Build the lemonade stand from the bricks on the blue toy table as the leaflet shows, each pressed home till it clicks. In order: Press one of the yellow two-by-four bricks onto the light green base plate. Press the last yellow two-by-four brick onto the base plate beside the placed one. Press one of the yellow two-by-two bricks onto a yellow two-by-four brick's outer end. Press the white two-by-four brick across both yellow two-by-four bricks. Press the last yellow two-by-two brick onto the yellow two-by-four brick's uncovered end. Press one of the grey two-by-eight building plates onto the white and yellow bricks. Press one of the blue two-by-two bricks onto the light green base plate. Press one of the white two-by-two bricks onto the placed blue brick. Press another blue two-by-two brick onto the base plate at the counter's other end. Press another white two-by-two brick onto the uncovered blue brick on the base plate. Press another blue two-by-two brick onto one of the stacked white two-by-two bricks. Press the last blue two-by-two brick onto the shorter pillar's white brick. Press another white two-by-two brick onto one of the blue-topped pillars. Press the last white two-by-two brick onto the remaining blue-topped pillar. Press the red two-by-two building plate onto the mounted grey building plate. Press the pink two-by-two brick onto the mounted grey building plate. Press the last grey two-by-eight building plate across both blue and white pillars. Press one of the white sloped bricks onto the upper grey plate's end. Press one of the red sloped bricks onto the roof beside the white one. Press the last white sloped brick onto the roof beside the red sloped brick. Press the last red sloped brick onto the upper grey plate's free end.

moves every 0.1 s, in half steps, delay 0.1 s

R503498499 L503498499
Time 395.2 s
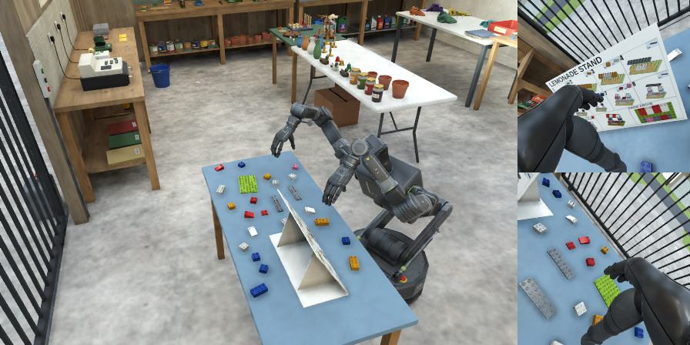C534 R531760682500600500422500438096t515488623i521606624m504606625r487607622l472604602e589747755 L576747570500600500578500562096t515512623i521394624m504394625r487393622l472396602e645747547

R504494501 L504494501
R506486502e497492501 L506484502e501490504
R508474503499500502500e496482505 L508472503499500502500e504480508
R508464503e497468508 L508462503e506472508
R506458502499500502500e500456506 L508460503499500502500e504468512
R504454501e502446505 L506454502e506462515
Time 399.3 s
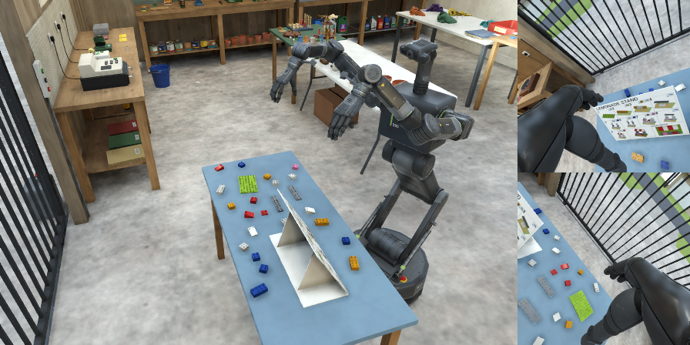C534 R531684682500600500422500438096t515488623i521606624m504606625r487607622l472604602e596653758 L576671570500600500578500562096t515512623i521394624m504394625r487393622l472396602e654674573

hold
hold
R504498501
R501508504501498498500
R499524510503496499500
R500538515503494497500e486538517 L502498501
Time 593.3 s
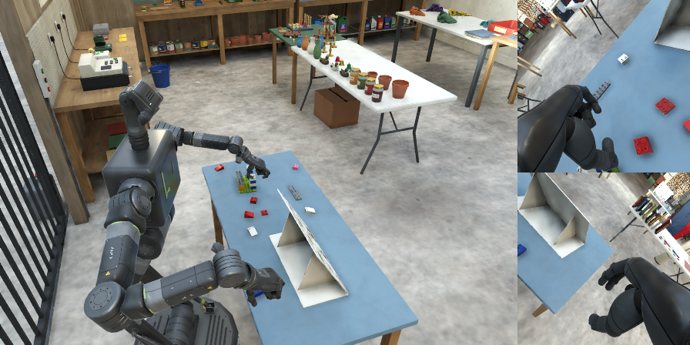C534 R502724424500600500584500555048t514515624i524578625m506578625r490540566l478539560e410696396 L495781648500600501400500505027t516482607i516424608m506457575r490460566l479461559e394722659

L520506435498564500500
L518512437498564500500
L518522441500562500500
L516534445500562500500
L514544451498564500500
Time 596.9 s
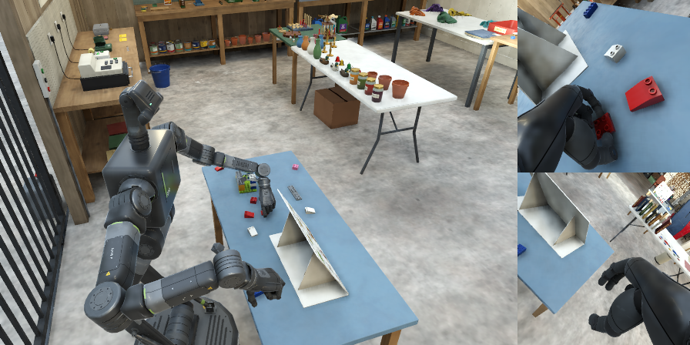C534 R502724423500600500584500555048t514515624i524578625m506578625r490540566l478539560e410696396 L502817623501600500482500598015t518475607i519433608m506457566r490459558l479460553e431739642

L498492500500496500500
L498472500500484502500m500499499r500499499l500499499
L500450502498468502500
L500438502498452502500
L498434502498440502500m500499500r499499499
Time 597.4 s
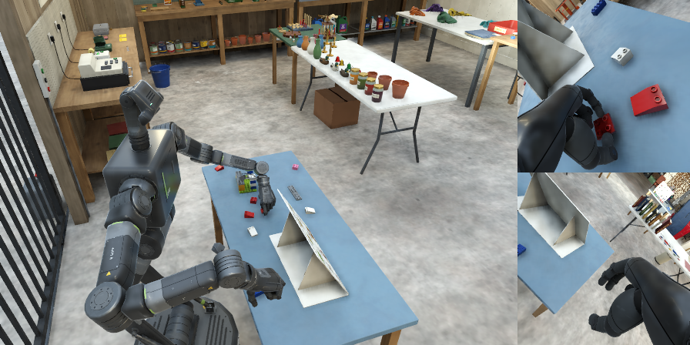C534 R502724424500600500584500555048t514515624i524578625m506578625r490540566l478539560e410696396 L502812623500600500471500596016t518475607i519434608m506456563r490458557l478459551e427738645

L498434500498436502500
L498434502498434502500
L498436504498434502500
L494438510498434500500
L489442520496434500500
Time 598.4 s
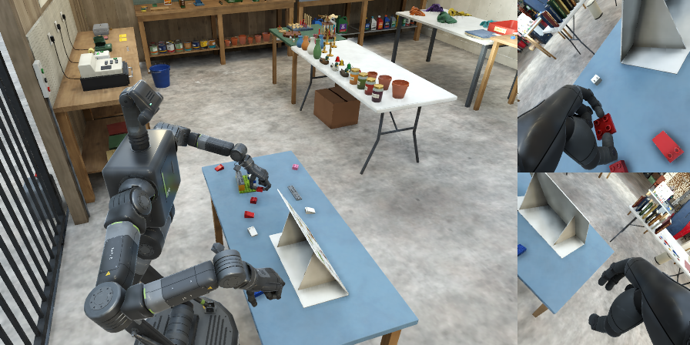C534 R502724424500600500584500555048t514515624i524578625m506578625r490540566l478539560e410696396 L497785632500600495401501516016t518475608i519434608m506455563r489458556l478459551e399722660

L468508557498434502500
L468512555498434500500
L466516555498434500500
L466516555498432500500
L468516555498434502500
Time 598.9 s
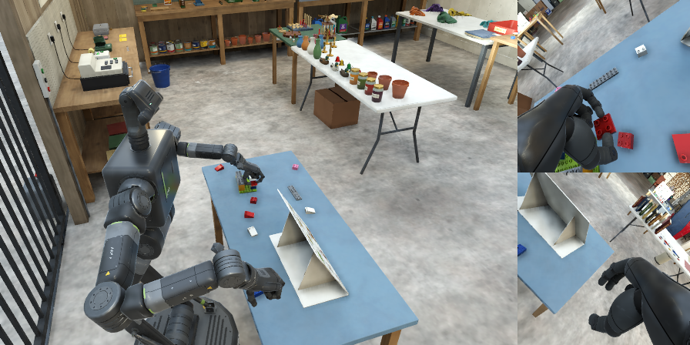C534 R502724424500600500584500555048t514515624i524578625m506578625r490540566l478539560e410696396 L489786646504600494408501460016t518475608i519434608m506455563r489458556l478459551e386734649

L470516553498434500500
L470518553498434500500
L468520553498434500500
L468520553498434500500e516536459
L470520551498434500500
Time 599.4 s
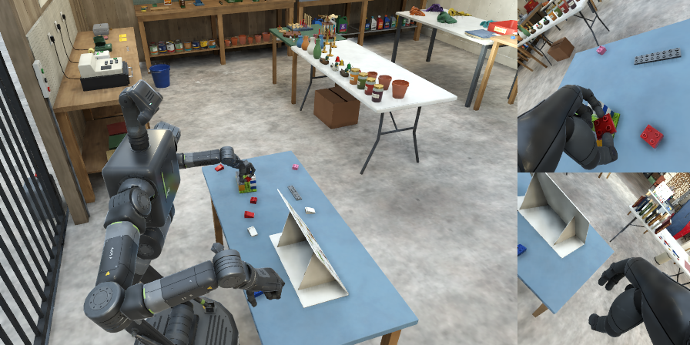C534 R502724424500600500584500555048t514515624i524578625m506578625r490540566l478539560e410696396 L481789661508600495445501417016t518475608i519434608m506455563r489458556l478459551e384746636

L472522551498434500500
L472526549498434500500
L472530547498434500500
L477534539500444500500t502483492r500499500
L487538525500458500500e531516483
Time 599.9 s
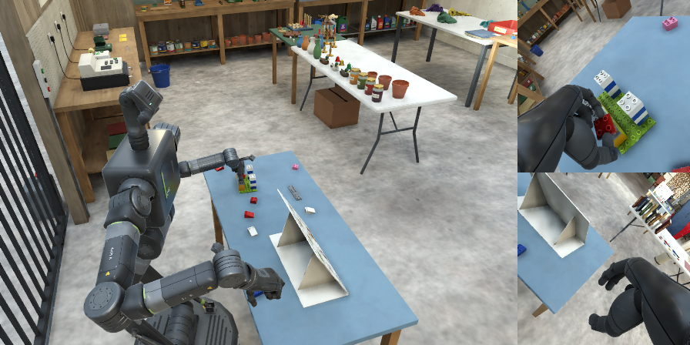C534 R502724424500600500584500555048t514515624i524578625m506578625r490540566l478539560e410696396 L473795674511599500499500400016t518475608i519434608m506455563r489458556l478459551e391754627

L494532512500476500500
L498516504500490500500
hold
hold
L500504502500502498500
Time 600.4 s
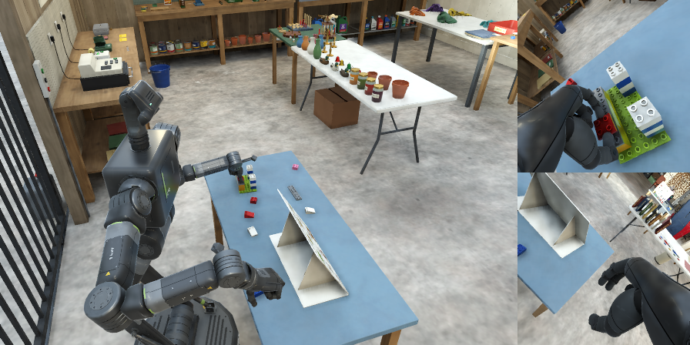C534 R502724424500600500584500555048t514515624i524578625m506578625r490540566l478539560e410696396 L470800678512599502519500402016t519475608i519434608m506455563r490457556l478459551e395756624

L498508504500502494500
L498510502
L500508500
L500510500
L500510500498500500500
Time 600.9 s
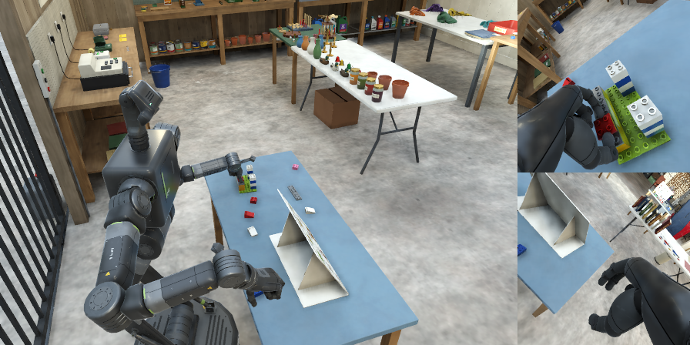C534 R502724424500600500584500555048t514515624i524578625m506578625r490540566l478539560e410696396 L470802678515599502518499402016t519475608i519434608m506455563r490457556l478459551e394756623

hold
L500506500
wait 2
L500502500498500502500t500491496i500509496
L500500502t500501500i500501500
L500500502498500502500i500499500
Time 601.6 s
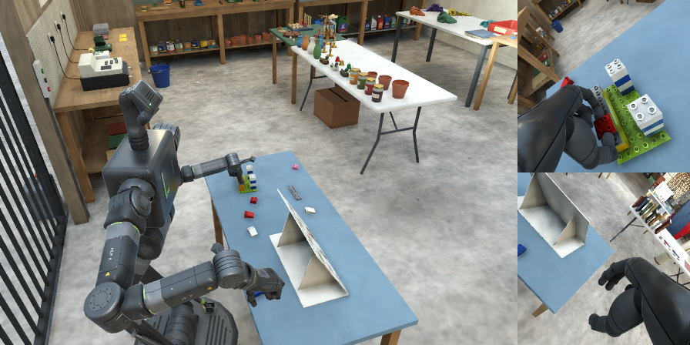C534 R502724423500600500584500555048t514515624i524578625m506578625r490540566l478539560e410696396 L470803678515599501518499402016t519475608i519434608m506455563r490457556l478459551e394756623

L500498502t500502500i501498500
L500490502t500502500i500497500
L502480500t500503500i500497500
L502466496498500506500t498507500i499492500m500501504r500502503l500500502
L504458490498500512500t498504499i498493499m500500506r500501503l500501503
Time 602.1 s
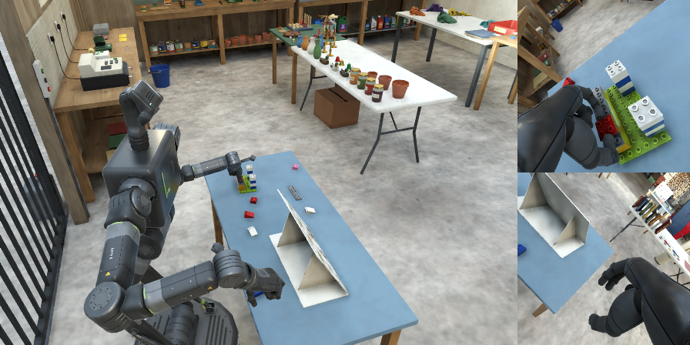C534 R502724424500600500584500555048t514515624i524578625m506578625r490540566l478539560e410696396 L470801678514599501518498402021t519478608i519431608m506455563r490457556l478459551e394756624

L505464480497500524500t498502499m500500506r500502506l501503504
L507476472495500532500m500500506r500501505l501502505
L505490470495500532500i499500500m500501505r500500504l500500503
L503496476497498524500r500500502l500499503
L501500486499498514500r500500502l501500502
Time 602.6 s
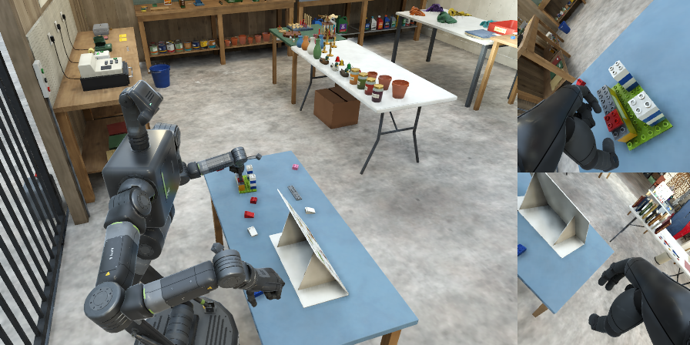C534 R502724423500600500584500555048t514515624i524578625m506578625r490540566l478539560e410696396 L470794673494600498519499402028t516483607i517424607m506456572r490459563l478461557e402755627

Lm500500501
Lr500500501
Lr500501501
hold
Lt500500501i500499502m500500501
Lt501504508i500493511m499499512
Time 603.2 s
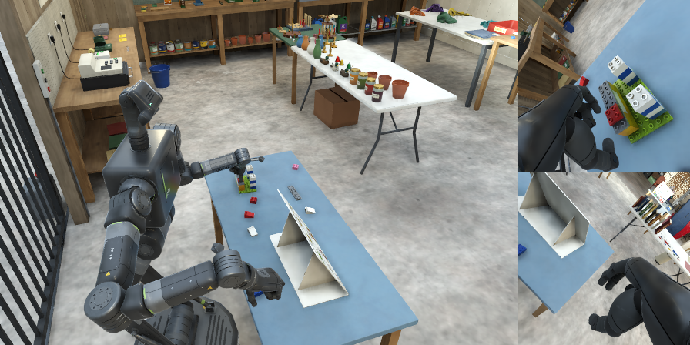C534 R502724424500600500584500555048t514515624i524578625m506578625r490540566l478539560e410696396 L470794671488599497520500402028t516483607i516424608m506456574r490460566l479461559e405755627

Lt501514515i501482516m498486534
Lt500523514i505475512m499456546
Lt498523507i507481505m501443535
Lt500515501i506491501m502457514
Lt499506500i503498500m501478501
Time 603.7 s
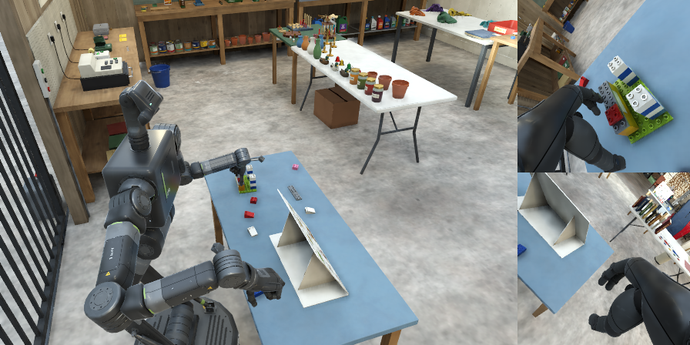C534 R502724424500600500584500555048t514515624i524578625m506578625r490540566l478539560e410696396 L470794671488599497520500402092t516508624i522395624m505407626r490460566l479461559e405755627

Lt499502500
hold
Lt499494501i500503501m500502500
Lt500489501i500509501m500509500
Lt500488501i500512501m500512500
Lt500488500i500510500m500511500
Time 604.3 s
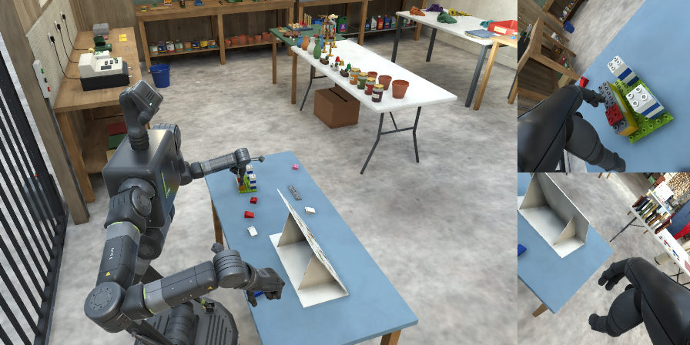C534 R502724424500600500584500555048t514515624i524578625m506578625r490540566l478539560e410696396 L470794671488599497520500402092t515505624i523400626m506398626r490460566l479461559e405755627

Lt500488500i500509500m500512500
Lt500488500i500510500m500512500
Lt500487500i500509500m500512500
Li500509500m500511500
Lt500498500i500505500m500505500
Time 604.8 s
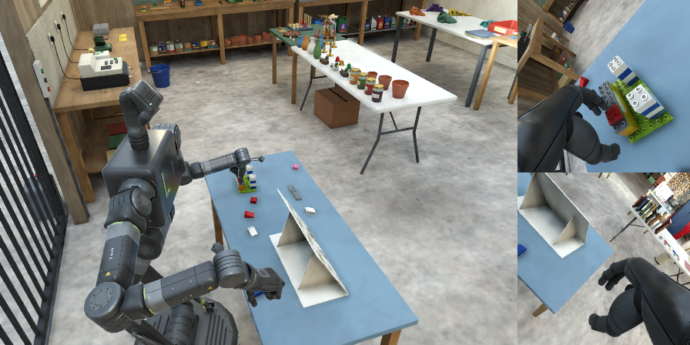C534 R502724424500600500584500555048t514515624i524578625m506578625r490540566l478539560e410696396 L470794671488599497520500402054t515486625i523417626m506418626r490460566l479461559e405755627

Lt500498500i500505500m500504500
Li500502499m500502499
Lt501488498i500507499m500507498r500499498l500500499
Lt500498500i500502500m500501500r500499500l500500501
Lt500502500m500498501r500500501l500500501
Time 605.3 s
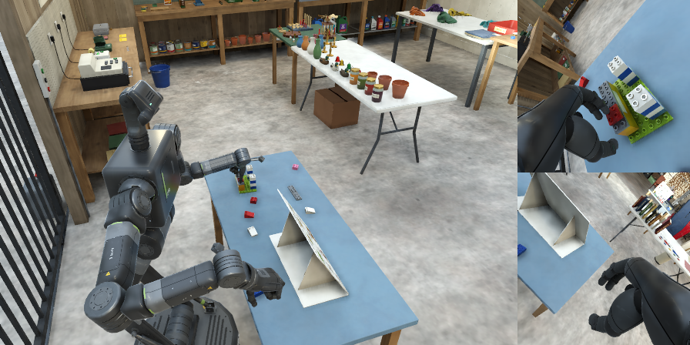C534 R502724424500600500584500555048t514515624i524578625m506578625r490540566l478539560e410696396 L470794671488599497520500402038t515479624i523425625m506427624r490460565l479461559e405755627

hold
hold
hold
L502504500500502500500
L502508500
L500512498
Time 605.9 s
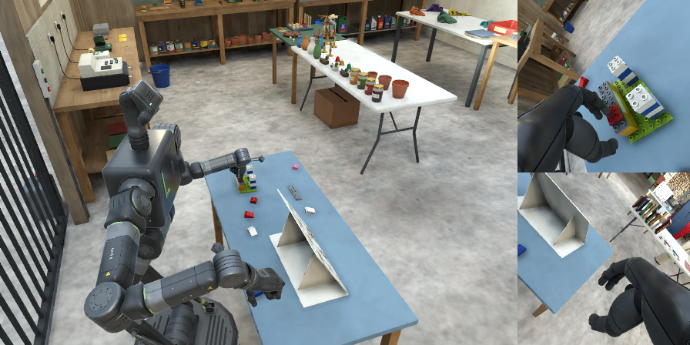C534 R502724424500600500584500555048t514515624i524578625m506578625r490540566l478539560e410696396 L470794671488599498519500402040t515480624i523426626m506425625r490460566l479461560e405755627

L500512500
L500512500
L500510500
L500510500498500502500
L498514498e500498504
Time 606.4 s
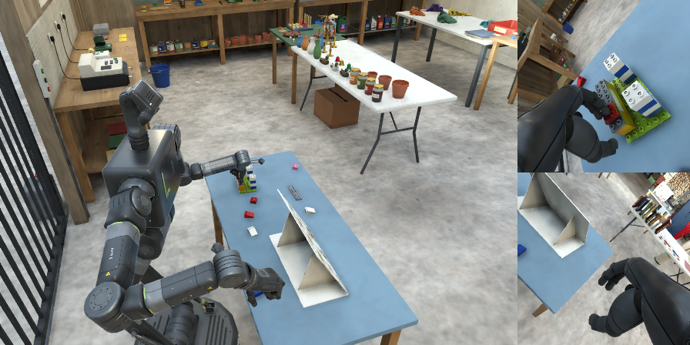C534 R502724423500600500584500555048t514515624i524578625m506578625r490540566l478539560e410696396 L470797671488599498519500402040t515480624i523426626m506425625r490460566l479461560e404755626

L498520498496500502500i501499500
L498524498
L498522498494500502500
L498520496
hold
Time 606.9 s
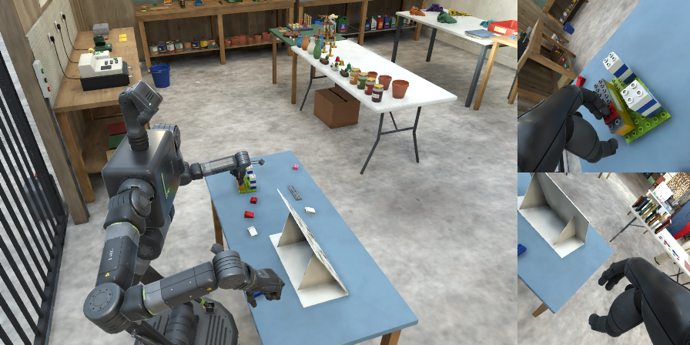C534 R502724423500600500584500555048t514515624i524578625m506578625r490540566l478539560e410696396 L470798671488599498519500402040t515480624i523426625m506425625r490460566l479461560e404755627

hold
L500502498496500502500
L500484500498500500500i501498501
L502476502
L502470502i500501500
L500456500500500494500i499501500
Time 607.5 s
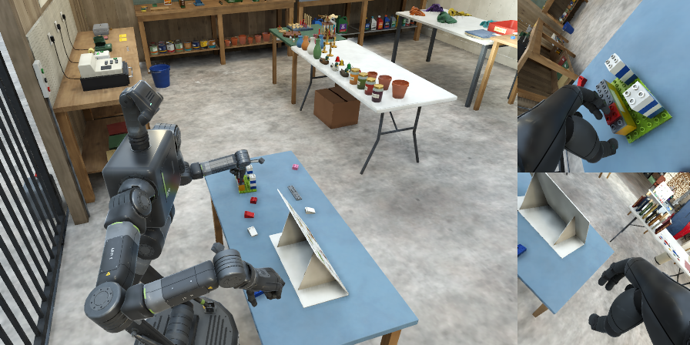C534 R502724424500600500584500555048t514515624i524578625m506578625r490540566l478539560e410696396 L470795671488599498519500402041t515480624i524425626m506425625r490460566l479461560e404755627

L498436500502500490500
L496430498503500484500
L496438498503500484500e480494507
L496462498502500488500
hold
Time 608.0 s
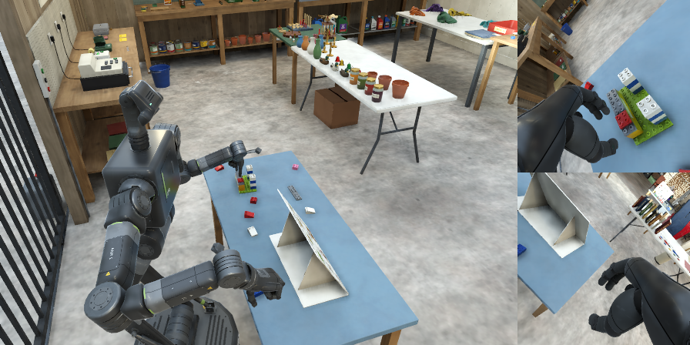C534 R502724423500600500584500555048t514515624i524578625m506578625r490540566l478539560e410696396 L470781670498600499519500402040t515480624i524425626m506425625r490460566l479461560e401754629

hold
hold
L502500500
hold
B498504498
B495512494
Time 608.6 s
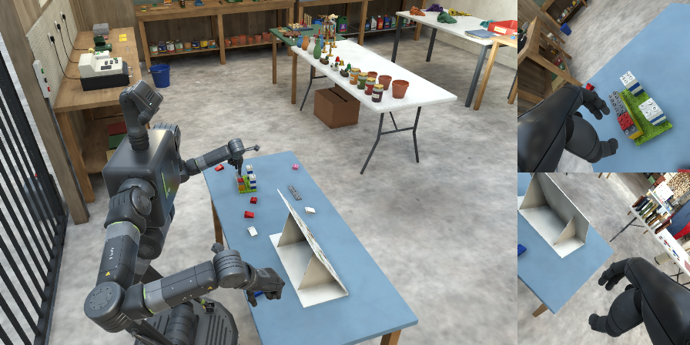C534 R502724424500600500584500555048t514515624i524578625m506578625r490540566l478539560e410696396 L469780670500600500519500402040t515480624i523425626m506425625r490460566l479461560e400754629

B491521489
B488530484
B484538480
B481545477
B479551474
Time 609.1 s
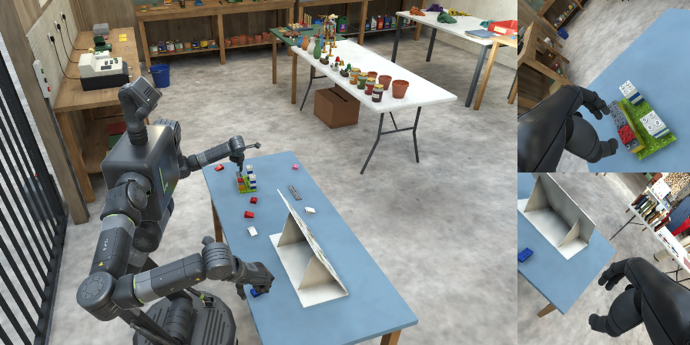C534 R493724431500600500586500551048t514515624i524578625m506578625r490540566l478539560e400696408 L471780679500600500515500401040t515480624i523425626m506425625r490460566l479461560e400754641

B477557470
B476561468
B474565466
B474566466
B473567465
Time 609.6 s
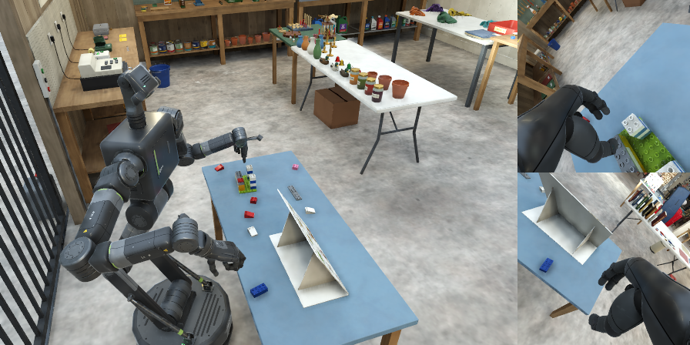C534 R471724453500600500591500541048t514515624i524578625m506578625r490540566l478539560e376696439 L476780701500600500504500400040t515480624i523425626m506425625r490460566l479461560e402754671

B473567465
B474565466
B475563467
B476559469
B479553473
